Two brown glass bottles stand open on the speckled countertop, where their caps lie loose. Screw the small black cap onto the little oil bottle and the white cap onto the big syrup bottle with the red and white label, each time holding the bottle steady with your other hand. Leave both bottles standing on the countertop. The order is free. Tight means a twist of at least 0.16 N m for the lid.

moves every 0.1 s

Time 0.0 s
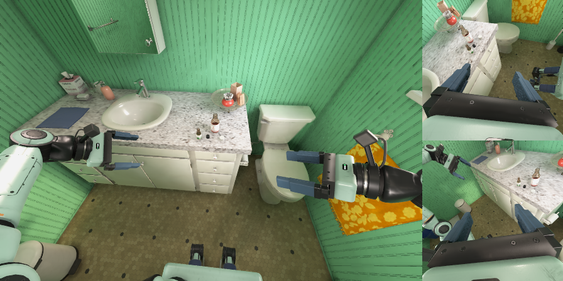C549 R547581298424546546557513581094e578570199 L434600326567562540522535409094e430563236

hold
Re495497500
Re487493501
Re479490503
Re476489504
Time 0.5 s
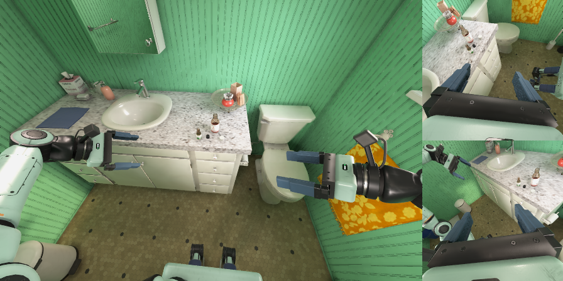C549 R547581298424546546557513581094e574569200 L434601326567562540522535409094e430563236

Re475489505
Re476489506
Re476490507
Re476491508
Re476491509
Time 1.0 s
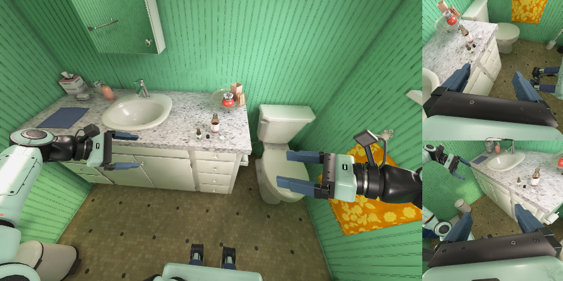C549 R547581298424546546557513581094e563564202 L434600326567562540523535409094e430563236

Re477492510
Re477493511
Re477494512
Re477494513
Re477494514
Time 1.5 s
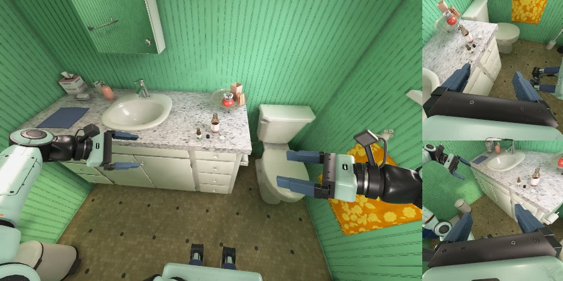C549 R547581298424546546557513581094e553561207 L434600326567562540523535409094e430563236

Re477495515
Re477496516
Re477497517
R500500500500500500460e478497518 L500500500500500500478
R497504506500502500460 L502503505500499499500
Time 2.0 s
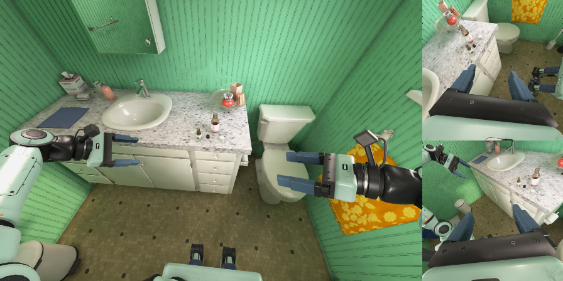C549 R547581298424546546557513581070e543559214 L434600326567562540523535409072e430563236

R492511515500505500464 L506508512499499497500
R485520528500508499500 L511516522499497495500
R479528540500512498500 L515522530498496493500
R475534548500515497500 L518526536498495491500
R473536551500516497500 L519528539498495491500
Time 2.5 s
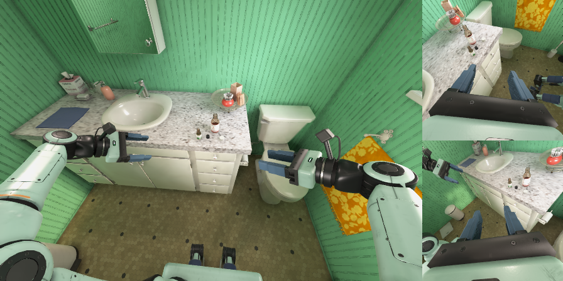C549 R539592313433548557569512572049e539559216 L439608337570557542530530409072e428565243

R473537552500516497500e489501512 L519528540499495490500
R473536552500516497500 L519528539499495491500
R473537552500517497500 L519528539499494491500
R473536551500517497500 L519527539498494491500
R474536550500517497500e500501526 L518528540498494490500
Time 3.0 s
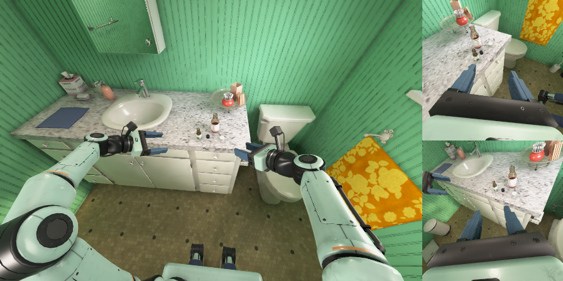C549 R527607335450551570584509553049e536559223 L448620354574548547541523412072e425570257

R474536550500517497500e500502532 L518528540498495490500
R474536551501517497500e496504538 L518528540499495491500
R473534551501516498500e482508542 L519528539498495491500
R474534550501516498500e462514544 L518527539498494491500
R474535550500516497500 L518528539498494490500
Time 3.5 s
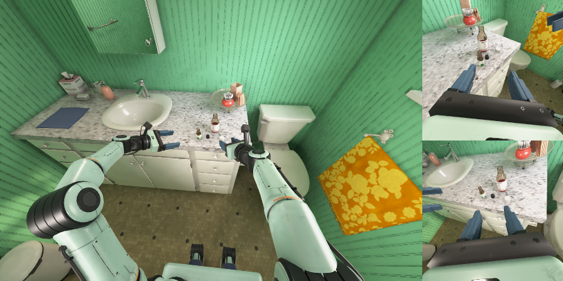C549 R516623357470552580595505532049e531562240 L456633371577539551550513415072e424579272

R473537550500517497500 L518527539499494490500
R473537550500516497500 L518528539499494491500
R476534546500515498500 L516525536499495492500
R479529539500512498500 L514522531499496493500
R482524534500511499500e474531528 L512518527499496493500
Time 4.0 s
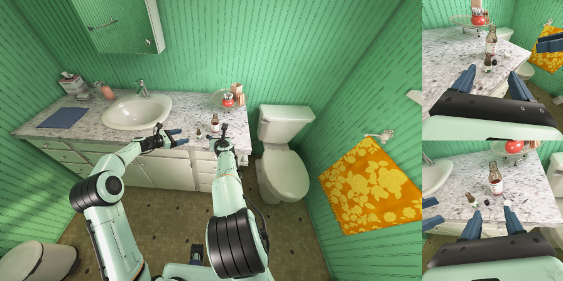C549 R506638377490553584599502511049e510575258 L463644387577530556557505418072e425592286

R483521531501510499500e470534524 L511517524499496494500
R484519529501509499500e459542519 L510515522499496495500
R487514522501507499500e462538513 L508512517499497496500
R492508512e475525506
Re490510502
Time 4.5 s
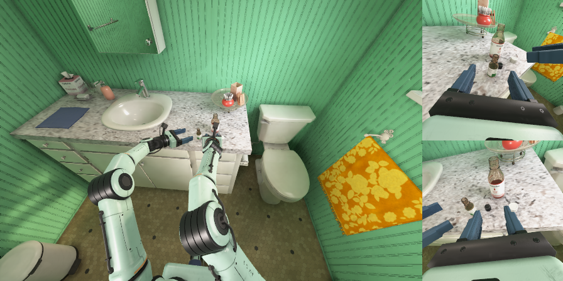C549 R501645386500553585600500500049e496590265 L467649394577526559561500421072e426601293

hold
L500500500
R499500501
hold
hold
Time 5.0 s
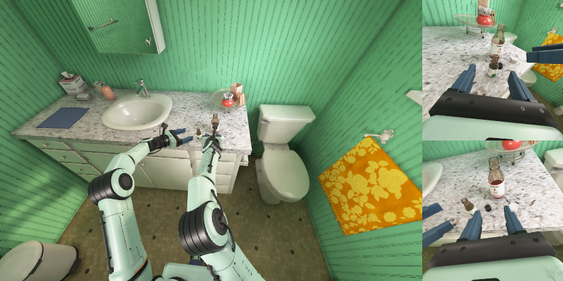C549 R500645387500553585600500500049e495591265 L466649395577526559561500421072e426601293

hold
L505505503
L511511506
L519519511
L524523514
L526522516
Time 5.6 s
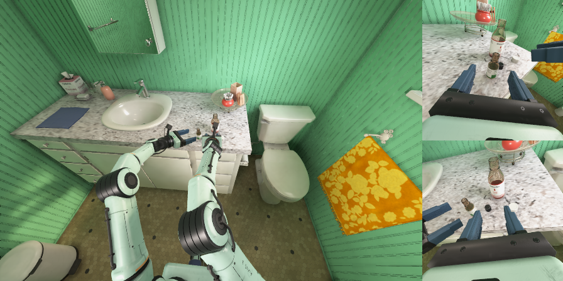C549 R500645387500553585600500500049e495591265 L471653397577526559561500421072e428605297

L526517517
L524510516
L521506515
L517503513
L512502510
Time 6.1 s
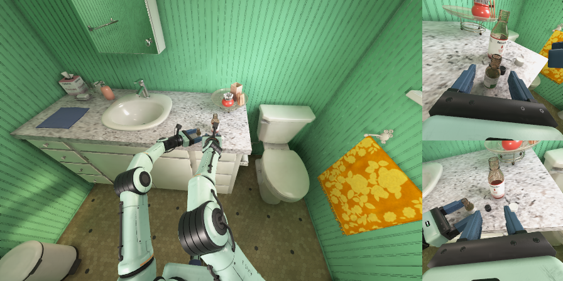C549 R500645387500553585600500500049e495591265 L482659404577526559561500421072e434613302

L507502506
hold
hold
L500500500500500500460
L500500500500500500460
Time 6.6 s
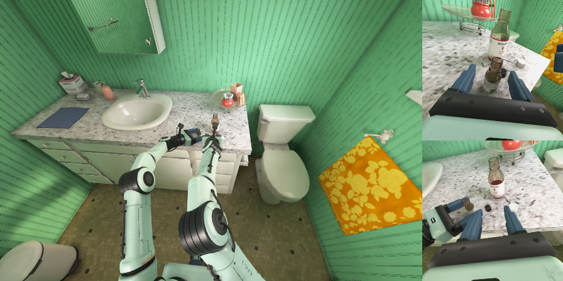C549 R500645387500553585600500500049e495591265 L484660406577526559561500421070e436614303

L500500500500500500460
L500500500500500500461
hold
hold
hold
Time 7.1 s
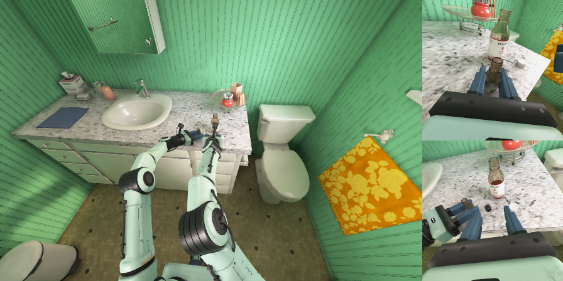C549 R500645387500553585600500500049e495591265 L484660406577526559561500421030e436614303

hold
L500495500
L499489498
L497484491
L494483481
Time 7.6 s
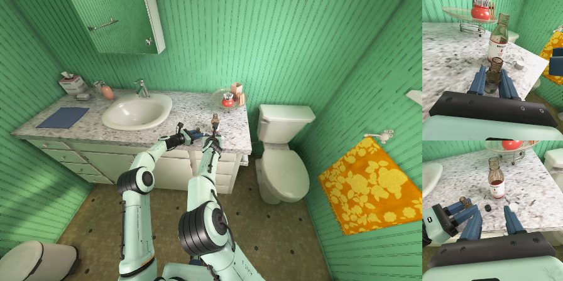C549 R500645387500553585600500500049e495591265 L483657405577526559561500421030e435612302

L491488468
L489494458500499500500
L488500452
L487502451
R497502505 L487503450500500500500
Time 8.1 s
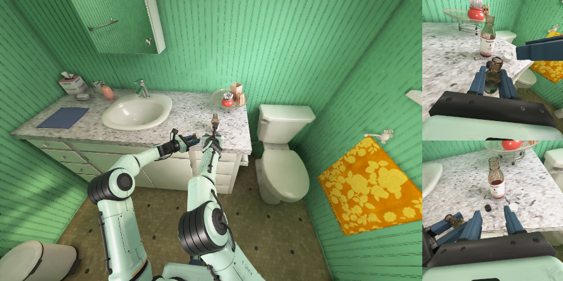C549 R500645387500553585600500500049e495591265 L479654390576526560562500422030e427597291

R493504511 L488503450
R488507521 L487503451500499500500
R485508526 L487503451
R486509526 L487502451
R488507520 L487502451500500500500
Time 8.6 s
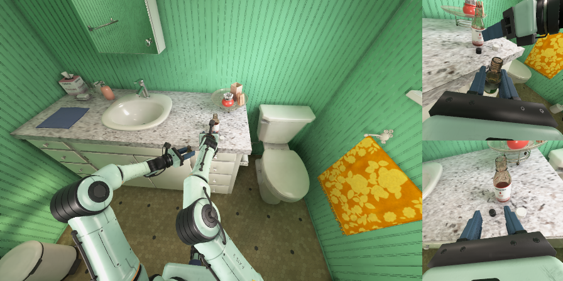C549 R496647395500553585600500500049e491602271 L473656367575526561563500423030e421587279

R493504512 L487502451500499500500
L488502453
L490502459
R500500500500500499500 L492502469
L495502482
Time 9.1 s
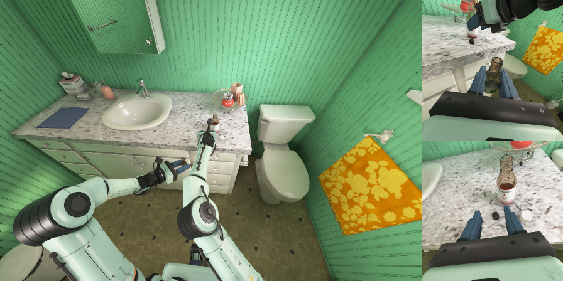C549 R494648398500553585600500500049e490606274 L468656348574526562564500423030e420579269

hold
L499500498
hold
hold
hold
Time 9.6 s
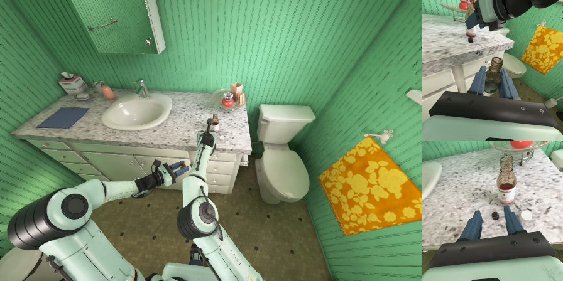C549 R494649398500553585600500500049e490607274 L467657346574526562564500423030e420579268

hold
R500507506
R500514512
R501524520
R500529524
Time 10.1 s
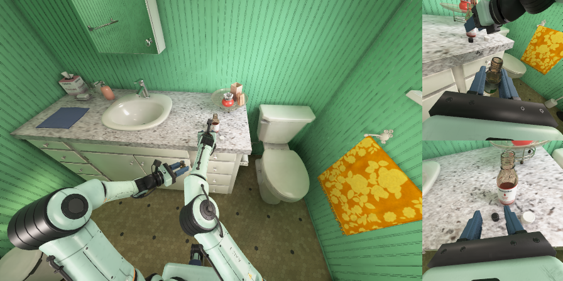C549 R494652401501553585600499500049e491611277 L467657346574526562564500423030e420579268

R501530520
R500527513
R500519506
R499514503
hold
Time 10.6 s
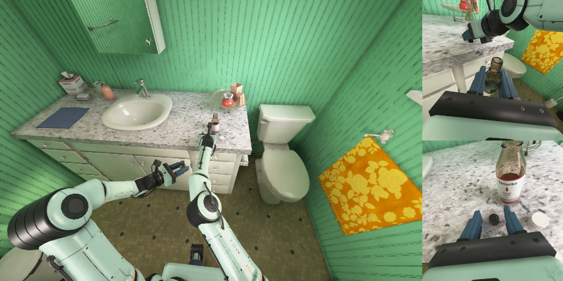C549 R494663407501553585600500500049e493620283 L467657346574526562564500423030e420579268

R500504501
hold
R500500500500500501460
R500500500500500501460
R500500500500500500469
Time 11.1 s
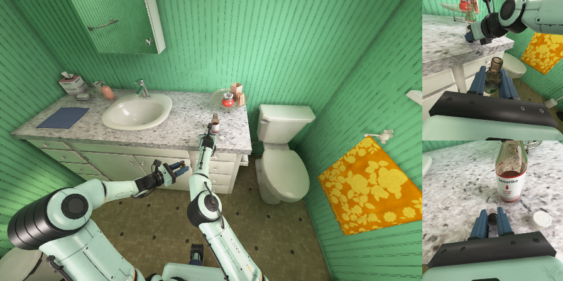C549 R494664407500553585600500500023e494620283 L467657346574526562564500423030e420579268

hold
hold
hold
R500490496500499500500 L505500501
R501480490500497500500 L509500502
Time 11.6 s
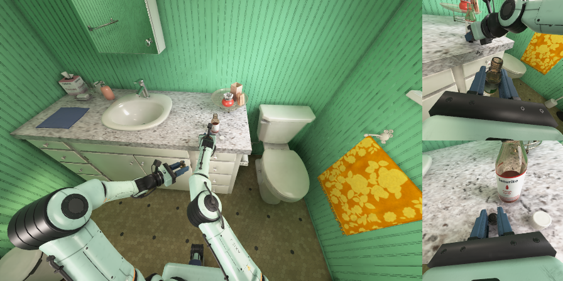C549 R494664407500553585600500500023e494620283 L467657346574526562564500423030e420579268

R503466481500494500500 L517500503
R504460472500492501500 L521500504
R504463465500489501500e529427476 L523500504
R503473460499488500500e535431475 L521500504
R504482454499486499500e530442472 L521500504
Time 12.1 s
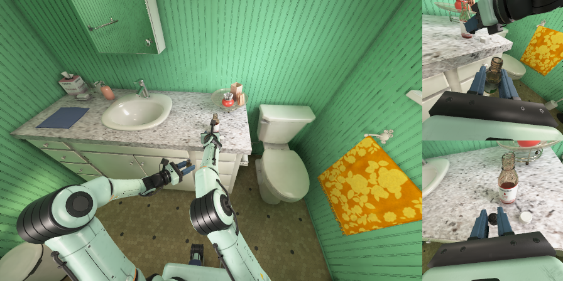C549 R496649395489552585599501512023e501594274 L476657347574526562564500423030e422579270

R504486447499484499500e517455466 L522499504
R506488442500482500500 L523500505500499500500
R507488439500481500500 L524500505
R508488439500481500500 L525500505
R508489439500481500500 L525499505
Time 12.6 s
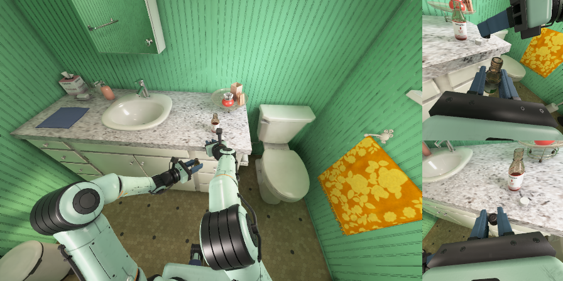C549 R498643371468553579593500537023e508576259 L486656350574526562564500424030e424580274

R508490439500481500500 L525500505
R508490437500480500500 L525500505
R507491442500482500500 L523500504
R506492452499485500500 L519499504
R504495467499489500500 L513500503
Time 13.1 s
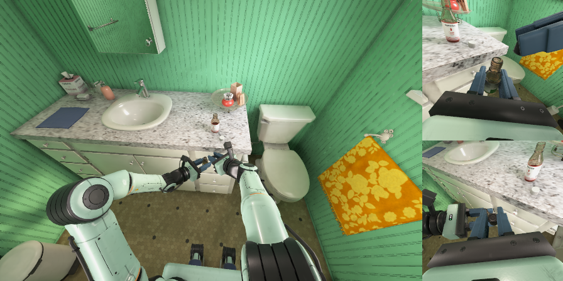C549 R500638345449552568580500560023e523565244 L496656352574526562565500424030e427582277

R503497482 L507500502
hold
hold
hold
hold
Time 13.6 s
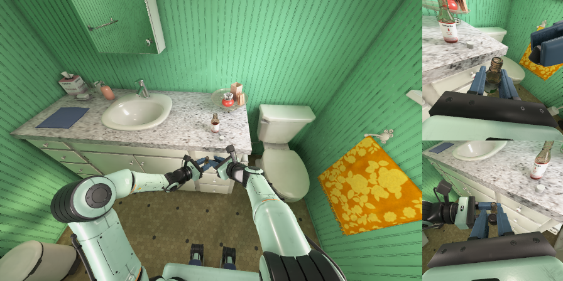C549 R501637340445553565576501565023e527563242 L498656352574526562565500424030e428582278

hold
hold
R494500508
R487501517
R479501526
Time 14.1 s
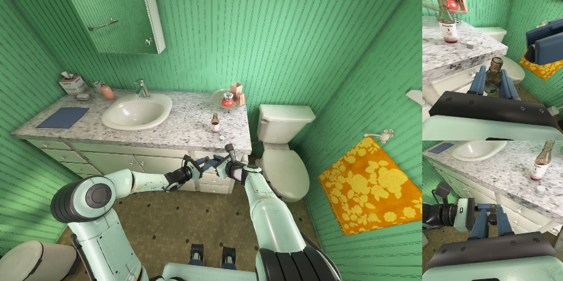C549 R500637343445553565576501565023e525564244 L498656352574526562565500424030e428582278

R477503529 L500500500
R482506523
R489509514
R496511505
R498511502501500500500
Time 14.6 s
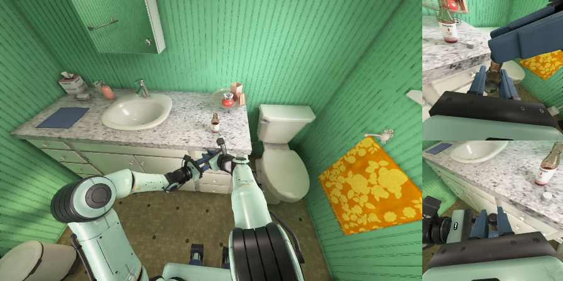C549 R493640351445553565576501564023e518568251 L498656352574526562565500424030e428582278

R500510500
R500510500
hold
hold
hold
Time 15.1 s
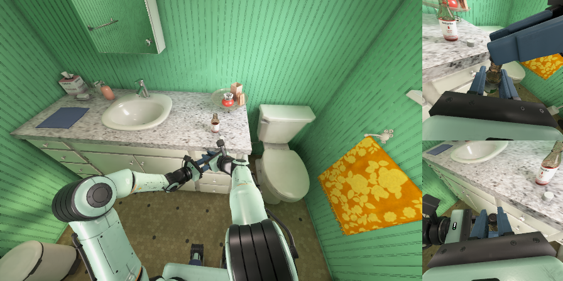C549 R493642352444552565576500565023e517569252 L498658352573527562565500424030e428582278

R500505499
R500502499
R500500499
R500498499
R500498499
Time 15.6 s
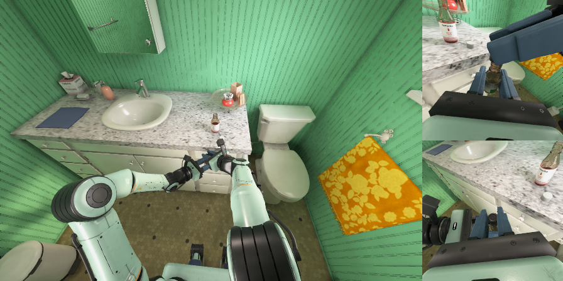C549 R493641352445552565577500564023e518569251 L498657352574526562565500424030e428582278

R500498499
hold
hold
hold
hold
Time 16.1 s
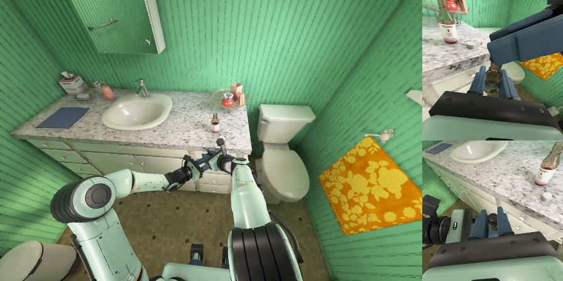C549 R493640351445553565576500564023e518568251 L498656352574526562564500424030e428582278

R500499499
R500499498
hold
R501500499
R501502500
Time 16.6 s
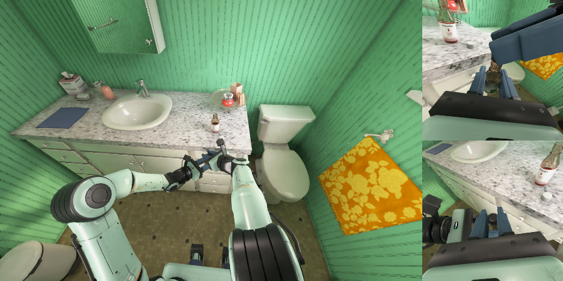C549 R493640351445553565576500564023e518568250 L498656352574526562565500424030e428582278

R500504500
R500505500
R500506500
R500506500
R500507500
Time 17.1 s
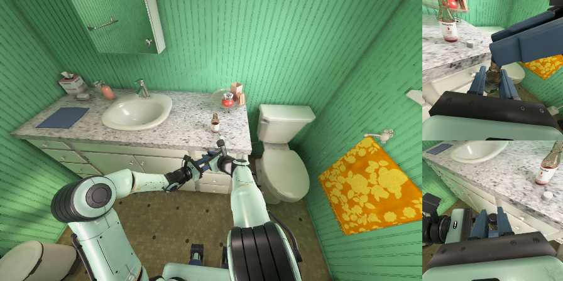C549 R493641351445552565576500565023e518569251 L498657352574527562565500424030e428582278

R500500500 L500500500500500500500
hold
hold
hold
hold
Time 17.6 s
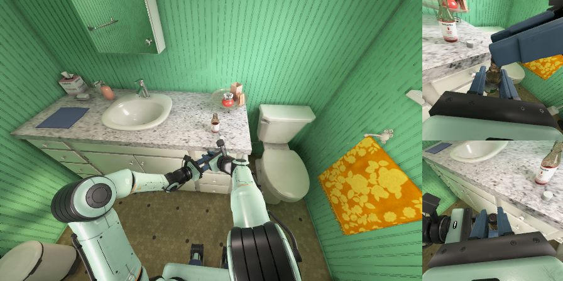C549 R493641351445553565576500564023e518569251 L498657352574527562565500424030e428582278

L500500500
hold
R500498500
R500497500
hold
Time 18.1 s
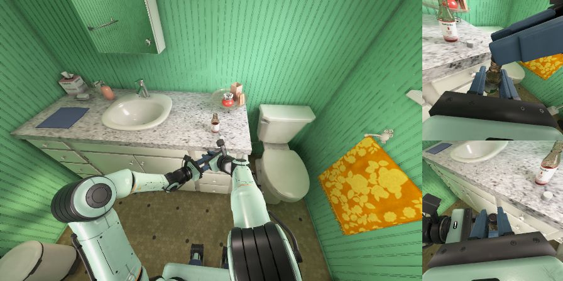C549 R493641351445553565576500564023e518568251 L498657352574527562565500424030e428582278

R500498500
hold
hold
hold
hold
R499501501
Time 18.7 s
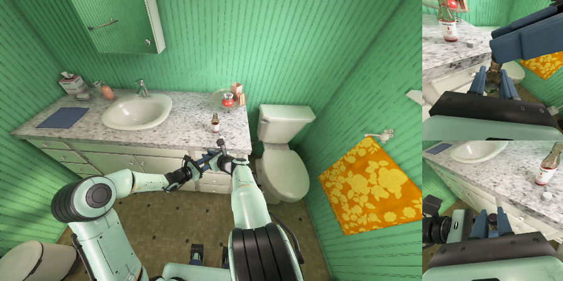C549 R493640351445553565576500564023e518568250 L498657352574527562565500424030e428582278

hold
R499503500
R500503500
R500504500
R500504500
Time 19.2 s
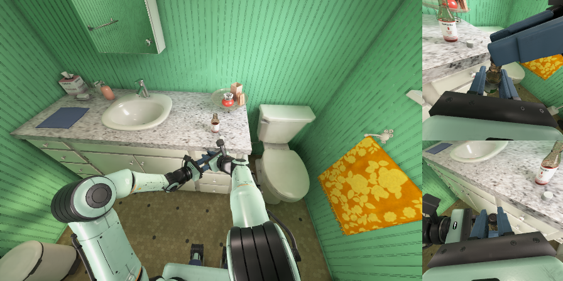C549 R493641351445553565576500564023e517569251 L498657352574527562565500424030e428582278

R500505500
R500505500
R500505500
R500504500
hold
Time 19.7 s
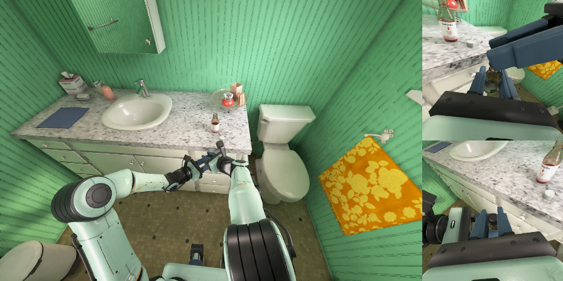C549 R493644351445553565576500565023e516569252 L498657352574527562565500424030e428582278

hold
hold
hold
R500500500500500500523
hold
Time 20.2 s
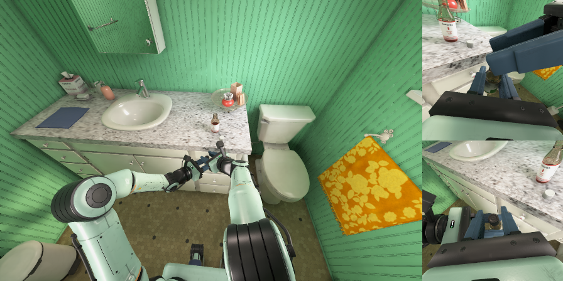C549 R493644351445553565576500564046e516570252 L498657352574527562565500424030e428582278

hold
hold
R500500500498500498500
R499501500492500493500
R499501501485500487500e486504498
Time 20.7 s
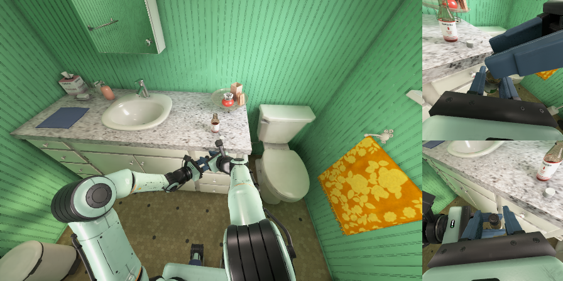C549 R492644351447558562576500565046e516569252 L498657352574527562565500424030e428582278

R499501501478500481500e467515501
R501502500473500477500
R503504498469501474500
R505506496468501472500
R506506495469498471500
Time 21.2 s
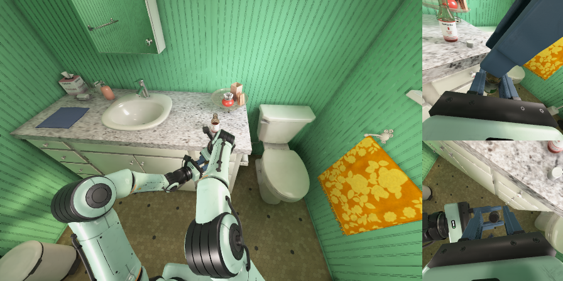C549 R493645351474592530576500565046e501580257 L498657352573527562565500424030e428582278

R506506495472493473500
R504504496481477480500
R502502497490458488500e508519527
R500500498496444496500
R499500498499438498500
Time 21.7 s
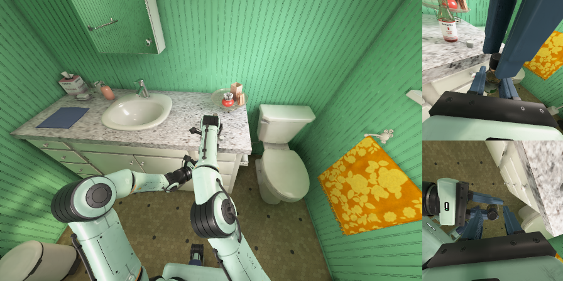C549 R494646349492600503535500594046e501593272 L498657352574527562565500424030e428582278

R499500499500438499500
R500500499500438499500
R501500499500438499500
R501500500500437499500
R500500500500437499500
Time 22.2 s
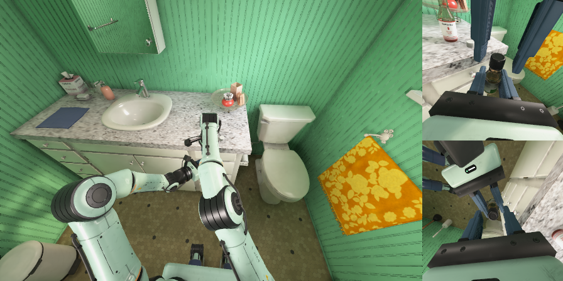C549 R494646349495600496445500583046e505593276 L498657352574527562565500424030e428582278

R500500500501437500500
R500500500501437500500
R500500500501437500500
R500500500501438499500
R501500500501438500500
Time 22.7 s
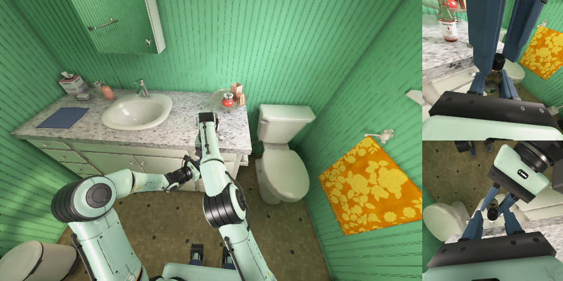C549 R494646349499600495401500513046e507594278 L498657352574527562565500424030e428582278

R501500500501438500500
R501500500501437500500
R500500500501437501500e498496495
R500500500501437501500
R500500500501438501500e498496495
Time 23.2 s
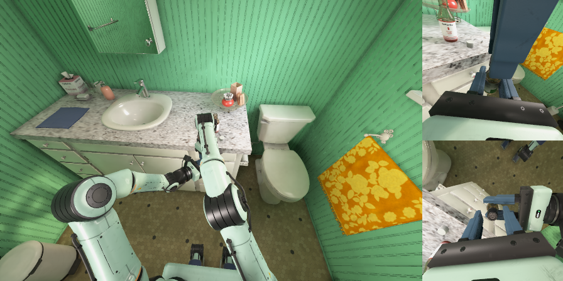C549 R495647349502600498438500421046e508592277 L498657352574527562565500424030e428582278

R500500501501438501500
R500500500500437502500e500497497
R500500500500438502500
R500500500500444501500e500498498
R499500500500453501500
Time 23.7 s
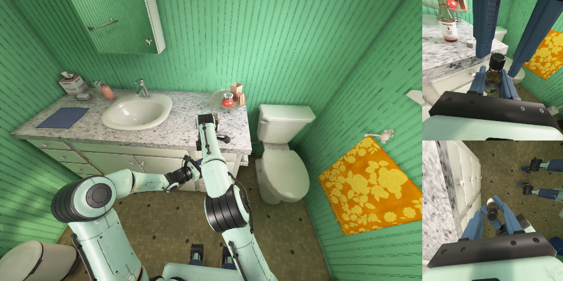C549 R495646349501600500523500403046e508590276 L498657352574527562565500424030e428582278

R499500500500469501500e498501500
R500500500500484501500
R501500501500495500500
hold
R500500500
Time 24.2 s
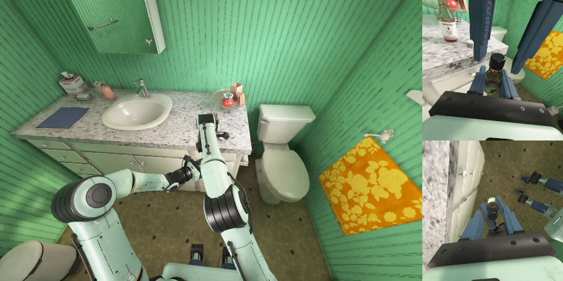C549 R494646349500600500542500409046e508591276 L498657352574527562565500424030e428582278

R500500500500500500473
hold
R500500500
hold
R500500500500503500500
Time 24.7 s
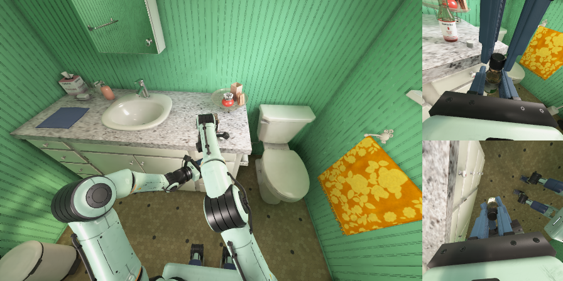C549 R494646349500600500542500409023e508591276 L498657352574527562565500424030e428582278

R500500500500521500494
R500500500500543500500
R500501500500560500500
R499501500500566499500
R499501500500568499500
